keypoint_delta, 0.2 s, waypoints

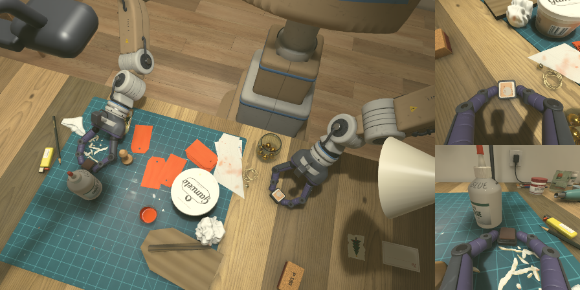R -313 703 269, -42 36 -83, -89 0 45, 30, tips 0 -23 146, 0 23 146. L 193 700 192, -48 79 -38, -62 0 78, 29, tips 0 22 145, 0 -24 147. Camera 716, 4 90 43, 100 -4 0

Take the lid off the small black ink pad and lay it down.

R501501500511500495490500505t500492500i500508500 L500500500493500509508500490t500509500i500491499
